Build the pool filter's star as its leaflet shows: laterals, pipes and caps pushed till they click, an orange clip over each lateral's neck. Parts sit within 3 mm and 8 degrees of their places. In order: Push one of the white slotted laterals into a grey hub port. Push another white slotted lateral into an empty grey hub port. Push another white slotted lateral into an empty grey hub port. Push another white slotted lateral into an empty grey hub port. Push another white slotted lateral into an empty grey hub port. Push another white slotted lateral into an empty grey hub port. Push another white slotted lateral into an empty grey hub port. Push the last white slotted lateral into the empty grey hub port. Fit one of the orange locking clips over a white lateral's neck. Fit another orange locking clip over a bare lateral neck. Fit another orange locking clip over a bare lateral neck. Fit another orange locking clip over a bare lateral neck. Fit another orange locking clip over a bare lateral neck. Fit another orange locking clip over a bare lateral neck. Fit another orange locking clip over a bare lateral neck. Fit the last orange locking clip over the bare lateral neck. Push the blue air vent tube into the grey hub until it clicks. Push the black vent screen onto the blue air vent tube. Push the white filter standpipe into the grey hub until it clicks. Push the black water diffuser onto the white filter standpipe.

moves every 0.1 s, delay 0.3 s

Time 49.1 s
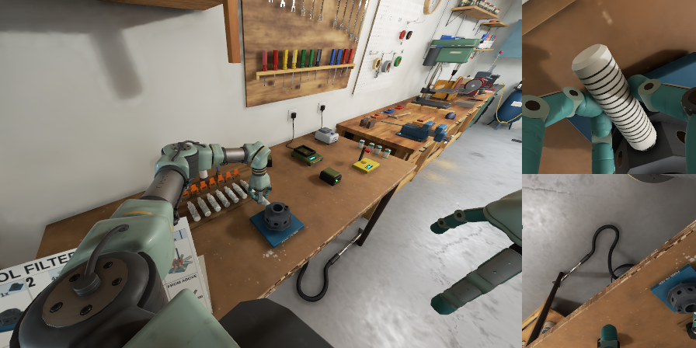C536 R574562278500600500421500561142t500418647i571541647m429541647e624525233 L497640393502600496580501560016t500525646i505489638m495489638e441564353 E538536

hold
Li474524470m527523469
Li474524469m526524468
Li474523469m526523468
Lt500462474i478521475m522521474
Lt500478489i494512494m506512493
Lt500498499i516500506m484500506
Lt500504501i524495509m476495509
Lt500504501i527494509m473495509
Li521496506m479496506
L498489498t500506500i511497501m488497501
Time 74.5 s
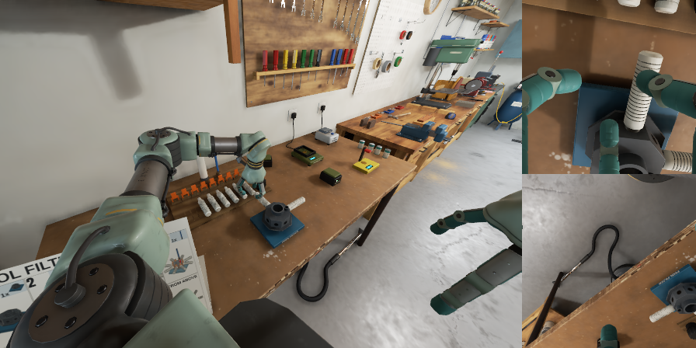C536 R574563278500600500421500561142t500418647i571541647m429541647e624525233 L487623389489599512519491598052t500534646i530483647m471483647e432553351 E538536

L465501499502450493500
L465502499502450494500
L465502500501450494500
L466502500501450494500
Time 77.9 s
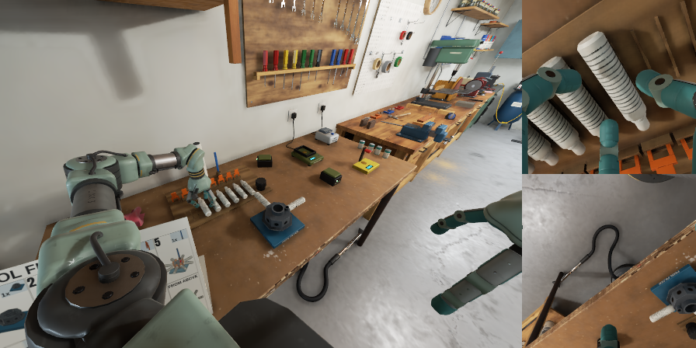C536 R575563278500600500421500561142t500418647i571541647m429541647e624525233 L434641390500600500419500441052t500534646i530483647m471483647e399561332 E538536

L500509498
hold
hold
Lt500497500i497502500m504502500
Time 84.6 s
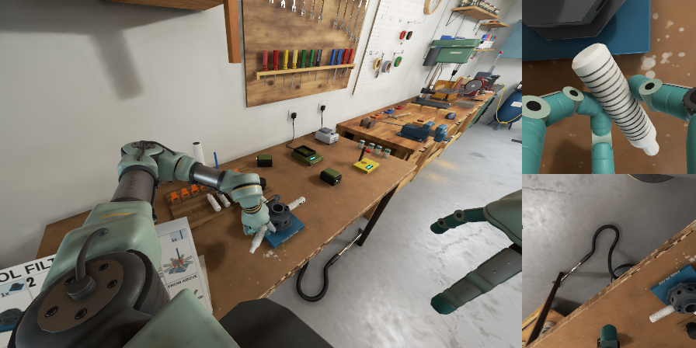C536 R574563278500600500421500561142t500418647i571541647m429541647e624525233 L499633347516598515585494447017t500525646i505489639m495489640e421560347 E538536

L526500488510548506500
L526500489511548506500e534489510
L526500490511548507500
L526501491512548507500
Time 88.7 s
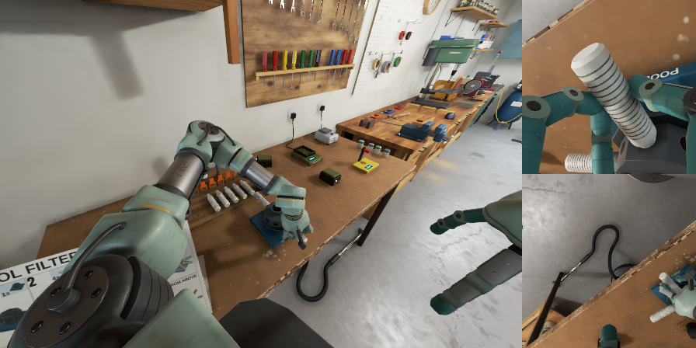C536 R574563278500600500421500561142t500418647i571541647m429541647e623525234 L532639351523595521423531444017t500525646i505489639m495489640e459550356 E538536

hold
L495499503501500501500
L493499506
L491499509
L489499512501500501500
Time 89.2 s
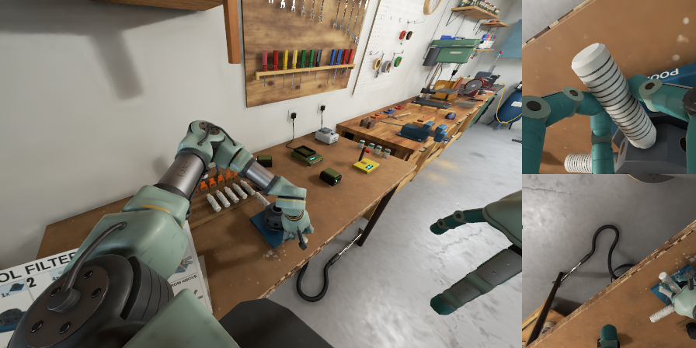C536 R574563278500600500421500561142t500418647i571541647m429541647e624525233 L533639350523595521423531444017t500525646i505489639m495489640e460550355 E538536

L489500512
L490501511
L495500506
L498499501501499500500m522521477
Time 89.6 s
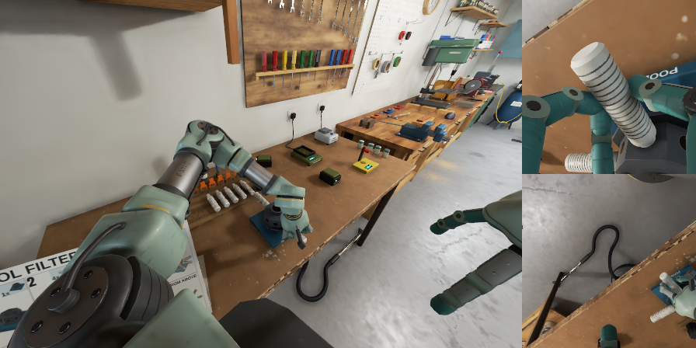C536 R574563278500600500421500561142t500418647i571541647m429541647e623525234 L532639351523595521423531445017t500525646i505489639m495489640e458550356 E538536

L501499498
L502499496500499500500
L501499496
hold
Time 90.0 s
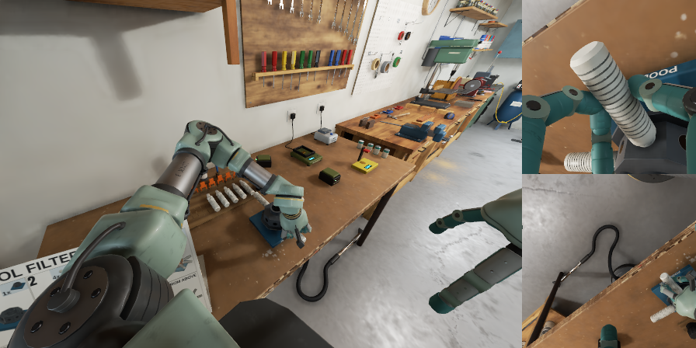C536 R574563279500600500421500561142t500418647i571541647m429541647e623525235 L531639352523595521423531445017t500525646i506489640m496489640e457550357 E538536

hold
hold
hold
Li477520479m523520478
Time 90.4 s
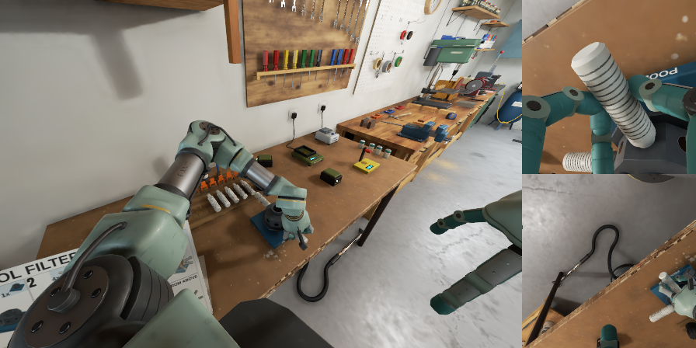C536 R574563278500600500421500561142t500418647i571541647m429541647e624525233 L533639350523595521423531444017t500525646i505489640m495489640e460550355 E538536

Lt500473486i485515487m515516486
Lt500489496i503505501m498505500
Lt500502501i517497507m483496506
L501499497t500504501i520495507m480495506
Li522495506m478495506
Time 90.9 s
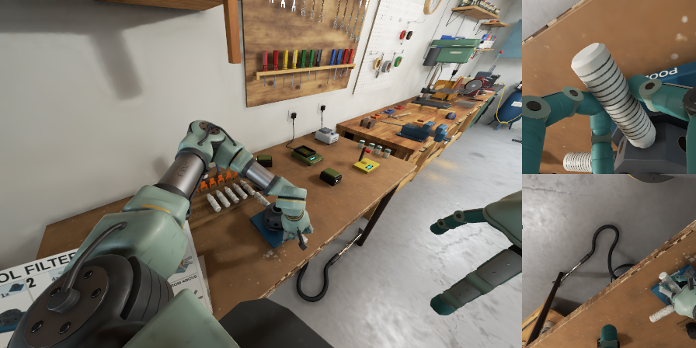C536 R574563278500600500421500561142t500418647i571541647m429541647e624525233 L533639350523595522423531444018t500525646i505489640m495489640e460550355 E538536

Lt500502500i516497503m484497503
Li505500501m495500501
L499495498t500504500i502500500m498500500
L494480495t500504500
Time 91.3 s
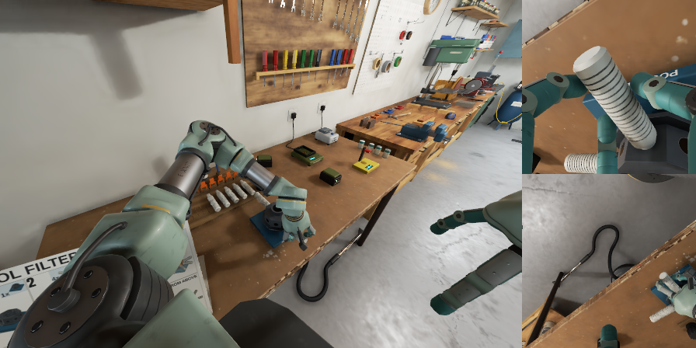C536 R574563278500600500421500561142t500418647i571541647m429541647e624525233 L533639350523595521423531444043t500529647i525484647m475484647e460550355 E538536

L489462493500498500500i500499499
L482452495498492498500
L478451498496484497500
L476461503493474495500
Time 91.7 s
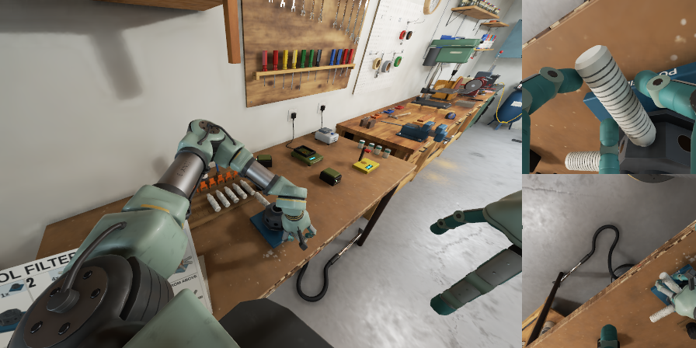C536 R574563278500600500421500561142t500418647i571541647m429541647e624525233 L532637349523595521423531444051t500533647i529484647m471484647e460549355 E538536

L478470506491466494500
L478480509489459493500
L479485510488455493500
L479488511488453493500
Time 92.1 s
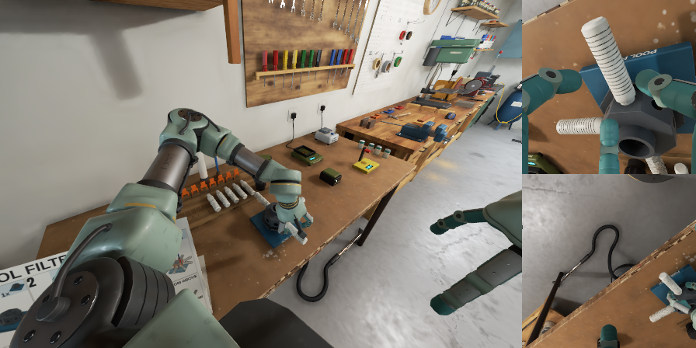C536 R574563278500600500421500561142t500418647i571541647m429541647e624525233 L526623349523595521435531431051t500534647i529483647m471484647e451541354 E538536

L479490511488452493500
L479492511488452493500
L479494511488452493500
L478495512489452493500
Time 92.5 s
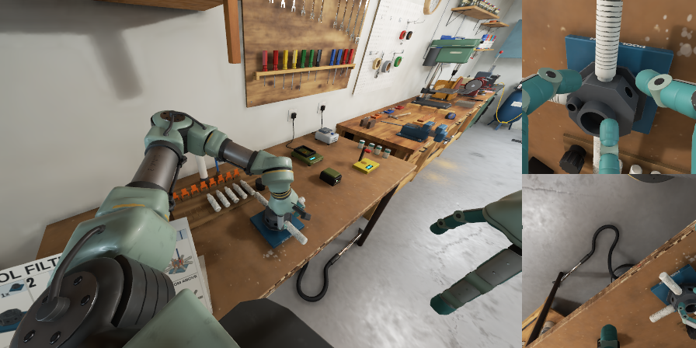C536 R574563278500600500421500561142t500418647i571541647m429541647e624525233 L520619352521596519475524406051t500534647i529483647m471484647e442542353 E538536

L478496513489451493500
L478497513490451493500
L478498512490451494500e482507495
L478499512490451494500e484507495
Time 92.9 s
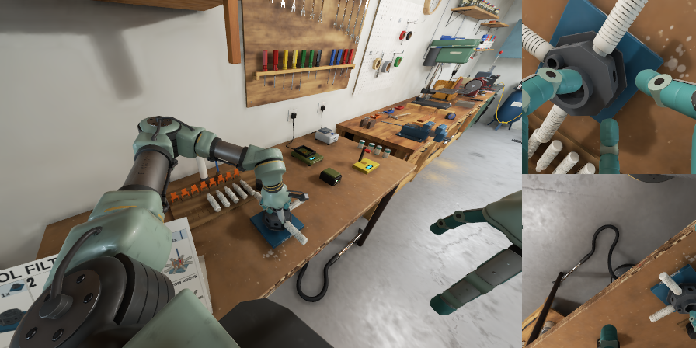C536 R574563278500600500421500561142t500418647i571541647m429541647e624525233 L514618356519597517525512404051t500534647i529483647m471484647e435545352 E538536

L479499512490451494500e485507495
L479500512490451494500e483507494
L479500512491451495500
L478501512491451495500
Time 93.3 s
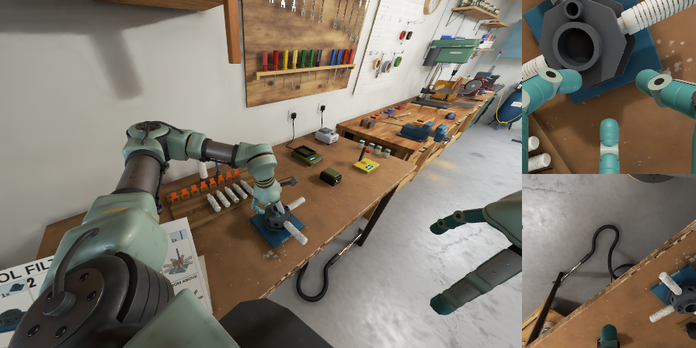C536 R574563278500600500421500561142t500418647i571541647m429541647e624525233 L507618360517597516569500428051t500534647i529483647m471484647e428548350 E538536

L478501512491451495500
L479501512491451495500
L479502512492451495500
L479503512492451496500
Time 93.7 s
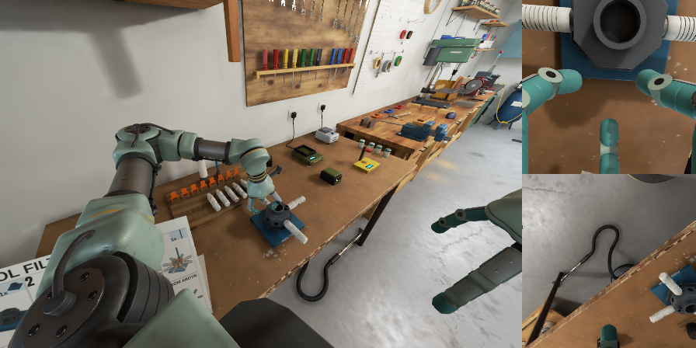C536 R574562278500600500421500561142t500418647i571541647m429541647e624524233 L501617364515598514595490472051t500534647i529483647m471484647e423549348 E538536

L480502511493453496500
L485502508494465498500
L491500504
hold
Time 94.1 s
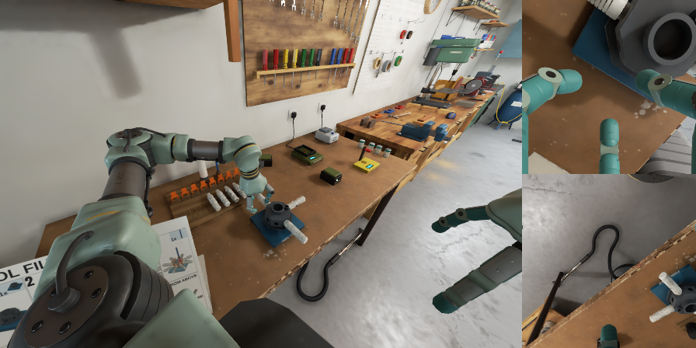C536 R574562278500600500421500561142t500418647i571541647m429541647e624524233 L494618368513598512596484523051t500534647i529483647m471484647e418551346 E538536

L499499499500497500500
hold
hold
hold
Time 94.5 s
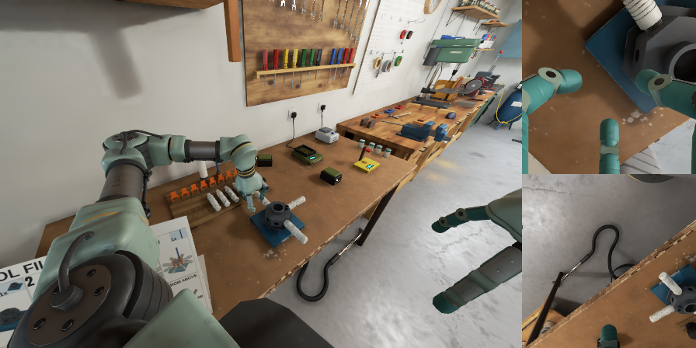C536 R574562278500600500421500561142t500418647i571541647m429541647e624524233 L491618370512599511588484546051t500534647i529483647m471484647e416553345 E538536

L494500502498486499500
L488501506496472498500
L482503510494459497500
L480503511493453497500
L479504511493451497500
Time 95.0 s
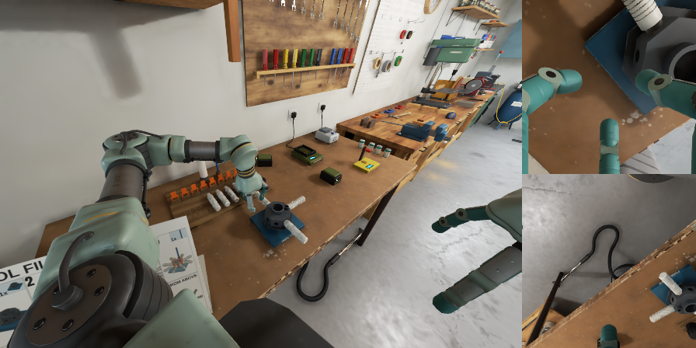C536 R574562278500600500421500561142t500418647i571541647m429541647e624524233 L491619370512599511587484547051t500534647i529483647m471484647e416553345 E538536

L479504512494450497500
L479505511494450497500
L479505512494450498500
L479505511494450498500
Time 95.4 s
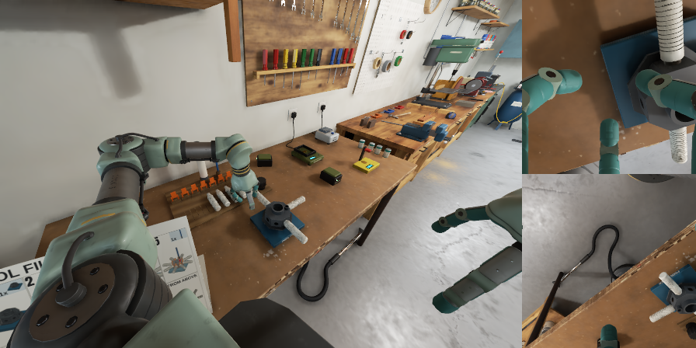C536 R574562278500600500421500561142t500418647i571541647m429541647e624524233 L485620373510599509557486581051t500534647i529483647m471484647e413555343 E538536

L479505512494450498500
L479505511495450498500
L479505511495450499500
L479505511495450499500e496500498
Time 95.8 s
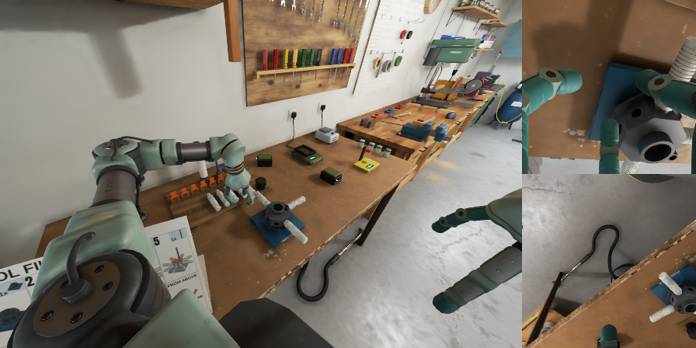C536 R574562278500600500421500561142t500418647i571541647m429541647e624524233 L479622377509599508509491599051t500534647i529483647m471484647e411556342 E538536

L479505511495450499500
L479505512496450499500
L479505511496450500500
L479506511496450500500
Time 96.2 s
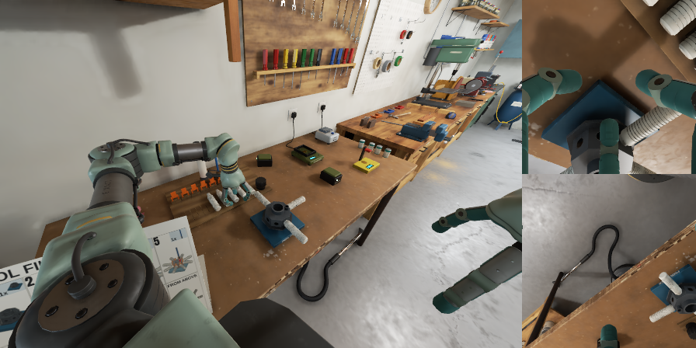C536 R574562278500600500421500561142t500418647i571541647m429541647e624524233 L473624381507600506458497591051t500534647i529483647m471484647e409558340 E538536

L479506511496450500500
L479507511497450500500
L480506511497450500500
L479506511497450501500
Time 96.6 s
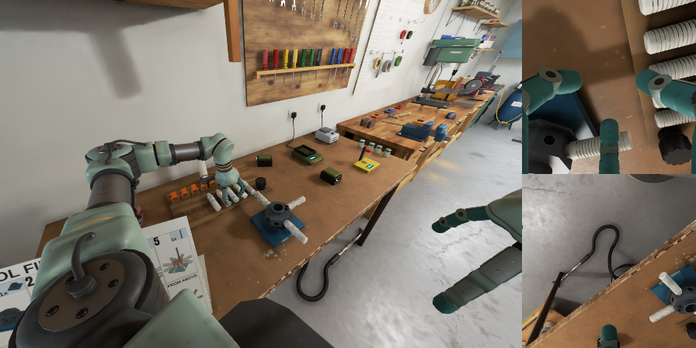C536 R574562278500600500421500561142t500418647i571541647m429541647e624524233 L466626384505600504419501558051t500534647i529483647m471484647e407558339 E538536

L479506511497450501500
L479507511498451501500
L478507512498453501500
L474509514499458502500
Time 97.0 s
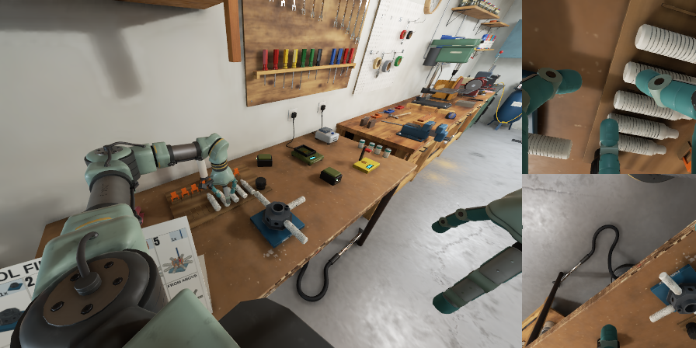C536 R574562278500600500421500561142t500418647i571541647m429541647e624524233 L460629388503600502401503510051t500534647i529483647m471484647e407559339 E538536

L470511516499464501500
L470517516499475501500
L473520514500485501500
L482516509
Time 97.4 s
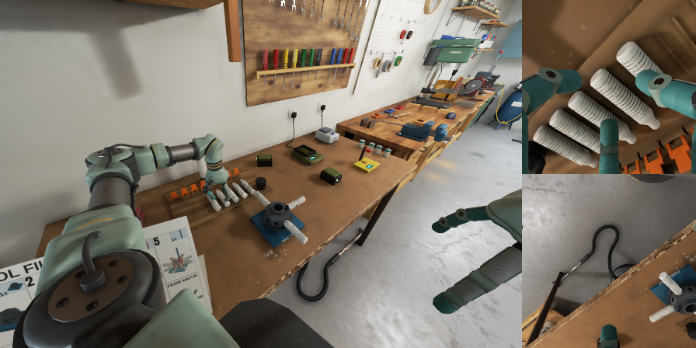C536 R574562278500600500421500561142t500418647i571541647m429541647e624524233 L453631392501600501408501461051t500534647i529483647m471484647e406560339 E538536

L490509504
hold
hold
hold
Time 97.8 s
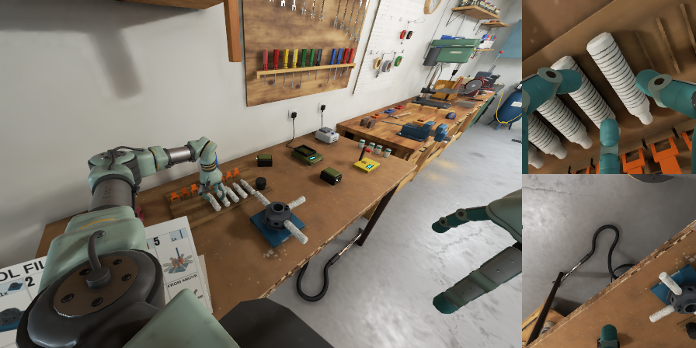C536 R574562278500600500421500561142t500418647i571541647m429541647e624524233 L445637397500600500419500442051t500534647i529483647m471484647e407562339 E538536

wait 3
L501498499
L502498499
hold
hold
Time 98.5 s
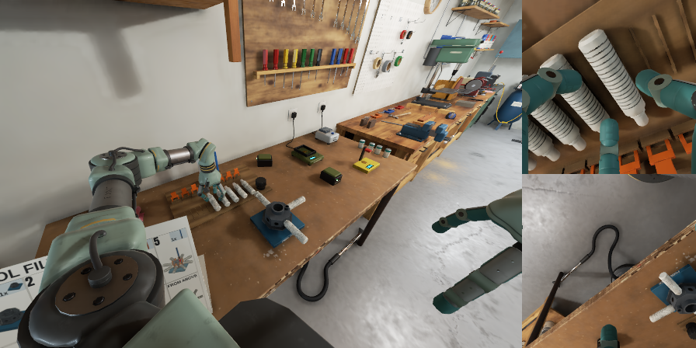C536 R574562278500600500421500561142t500418647i571541647m429541647e624524233 L444638397500600500419500442051t500534647i529483647m471484647e407563339 E538536

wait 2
L500506498
L501514497500499499500
L501521497
L501524497e508507505
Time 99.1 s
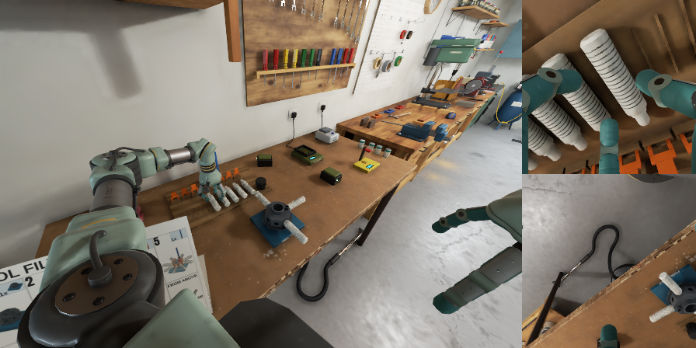C536 R574562278500600500421500561142t500418647i571541647m429541647e624524233 L444638397500600500419500442051t500534647i529483647m471484647e407563339 E538536

L500521498
L500517498
hold
L500504498
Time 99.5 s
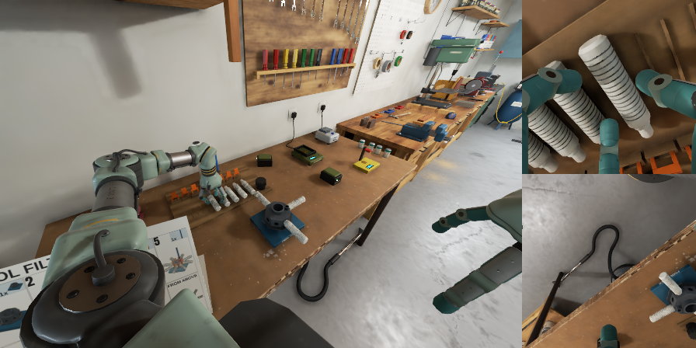C536 R574562278500600500421500561142t500418647i571541647m429541647e624524233 L444643397500600500419500441051t500534647i529483647m471484647e408564339 E538536

hold
Lt500496500i497502500m505502499
L500499499t500488500i490506500m511506499
Lt500488500i490506500
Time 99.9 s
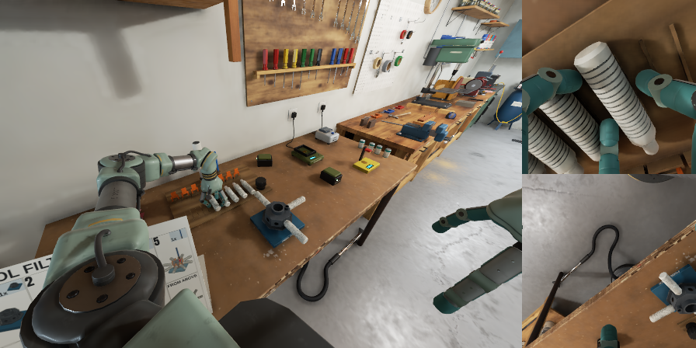C536 R574562278500600500421500561142t500418647i571541647m429541647e624524233 L444648397501600500419500441051t500534647i529483647m471484647e409565340 E538536

Lt500496499i495503499m505503499
Lt500485492i482511489m518512489
Lt500472484i469520477m532520476
Lt500466479i466523471m535523470
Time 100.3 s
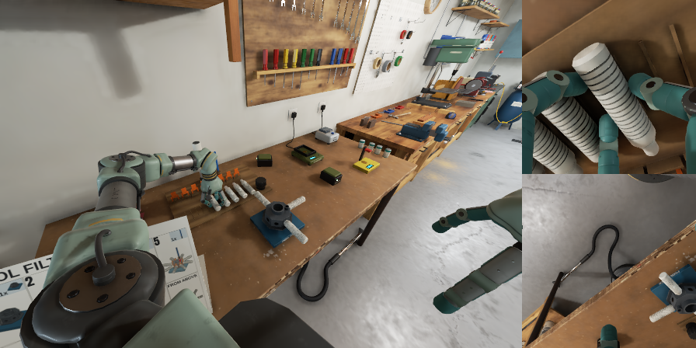C536 R574562278500600500421500561142t500418647i571541647m429541647e624524233 L444648397501600500419501441037t500526647i523486647m478486647e409565340 E538536

Li475520477m526521476
Lt500463478i479520482m521520482
Lm521520480
Lt500464478m521521480
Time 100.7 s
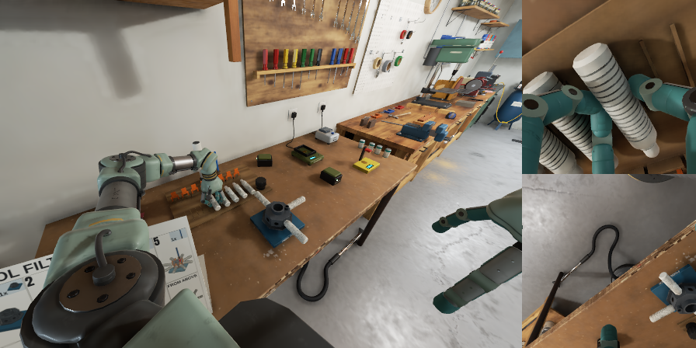C536 R574562278500600500421500561142t500418647i571541647m429541647e624524233 L444648397501600500419500441017t500526646i506490639m495489638e409565340 E538536

hold
hold
L501486497
L504475494500502500500i479521480m521521478
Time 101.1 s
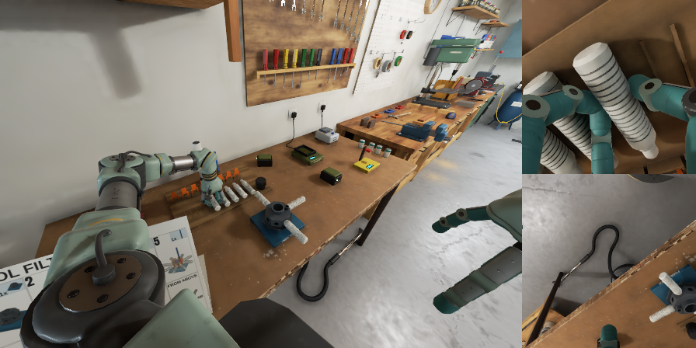C536 R574562278500600500421500561142t500418647i571541647m429541647e624524233 L444648397501600500419501441017t500525646i506489640m496489639e409565340 E538536

L513468483500508500500
L524470470500517500500
L533477459500529500500
L537482454500538500500
L539486452500545500500
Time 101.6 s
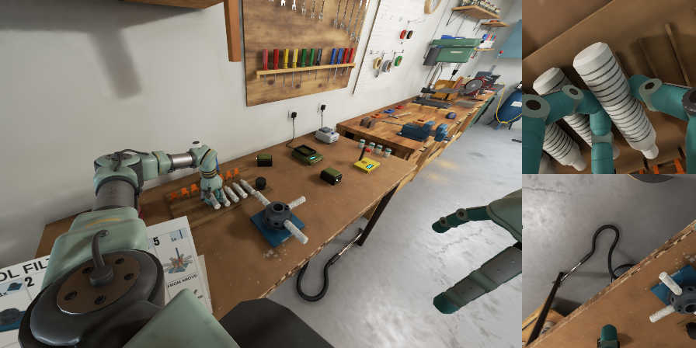C536 R574562278500600500421500561142t500418647i571541647m429541647e624524233 L445643396501600500418501442017t500525646i506489640m496489639e407564339 E538536

L540489451500547500500i480522480m521522477
L540491451500549500500
L539493450500549500500
L539494450500549500500
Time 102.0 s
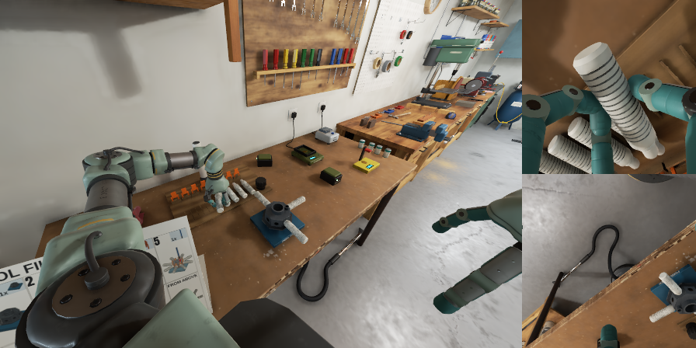C536 R574562278500600500421500561142t500418647i571541647m429541647e624524233 L455637384500600500404501472017t500525646i506489640m496489639e405561337 E538536

L539495450500549500500
L540497450500548500500e519500513
L540499451500547500500
L539503453500541500500i481522481
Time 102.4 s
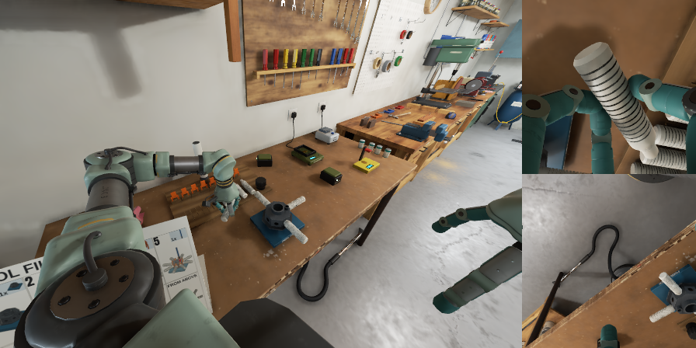C536 R574562278500600500421500561142t500418647i571541647m429541647e624524233 L467635370500600500403500523017t500526646i506490640m496489639e406561338 E538536

L536506457500533500500
L531509471500522500500
L526509486m521523476
L517506497
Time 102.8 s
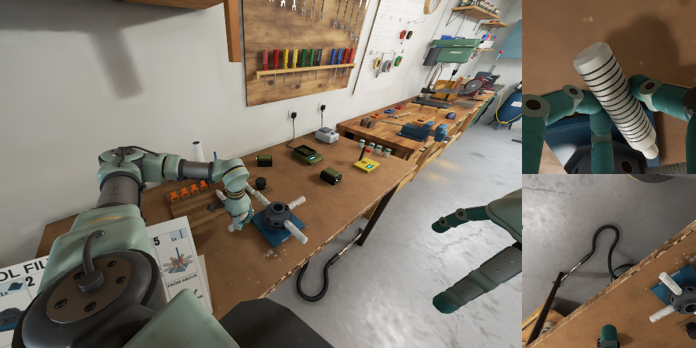C536 R574562278500600500421500561142t500418647i571541647m429541647e624524233 L479635356500600500425500566017t500526646i506490640m496489639e412562342 E538536

hold
hold
hold
Li481523482
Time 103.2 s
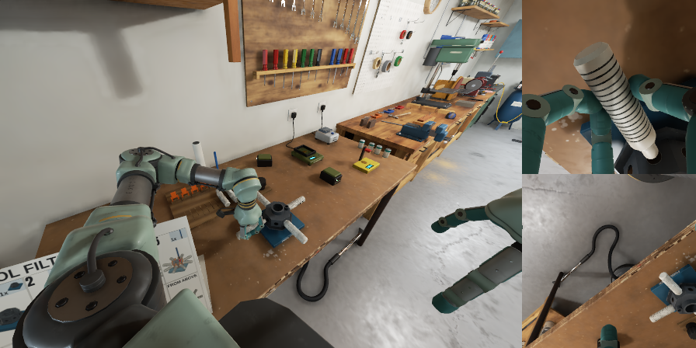C536 R574562278500600500421500561142t500418647i571541647m429541647e624524233 L488638349500600500439500579017t500526646i506490640m496490639e419564346 E538536

hold
hold
L502499500500499500500
L504499501
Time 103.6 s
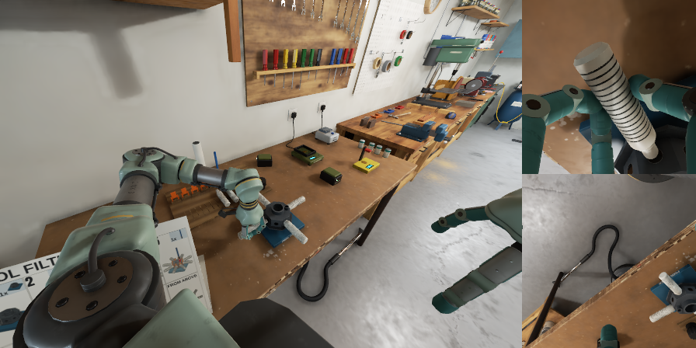C536 R574562278500600500421500561142t500418647i571541647m429541647e624524233 L489639350500600500439500579017t500526646i506490640m496490639e420564346 E538536

L505499502
L506498503i482523482
L507498503
L507498503
L507498503
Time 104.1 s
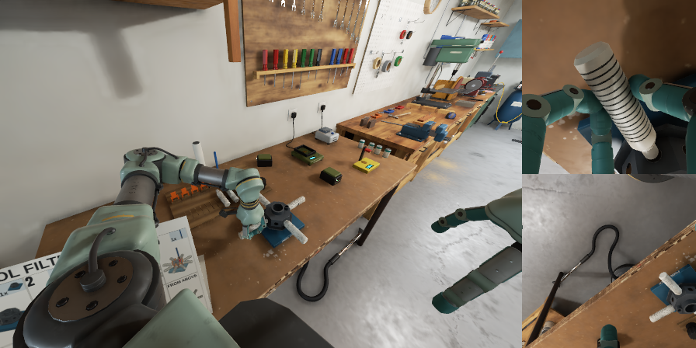C536 R574562278500600500421500561142t500418647i571541647m429541647e624524233 L489639350500600500438500579017t500526646i506490640m496490639e421565346 E538536

L507498504
L507498504i483523483m521523475
L507498504
L507498503
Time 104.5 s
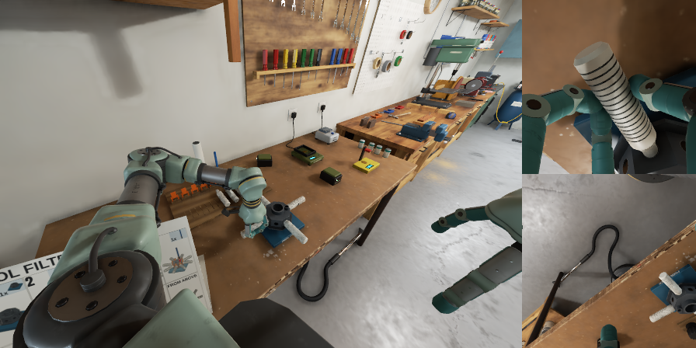C536 R574562278500600500421500561142t500418647i571541647m429541647e624524233 L491639351500600500438500578017t500526646i506490640m496490639e422565347 E538536

L507498503
L506498503
L505498502
hold
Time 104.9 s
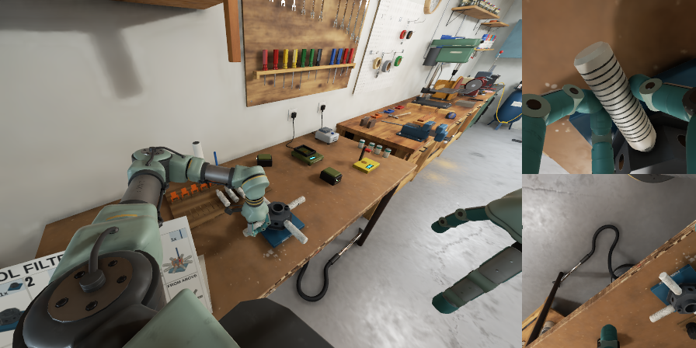C536 R574562278500600500421500561142t500418647i571541647m429541647e624524233 L493639353500600500438500579017t500526646i507490640m496490639e424565348 E538536

L500498499500500500500
hold
hold
Li483522484m520524475
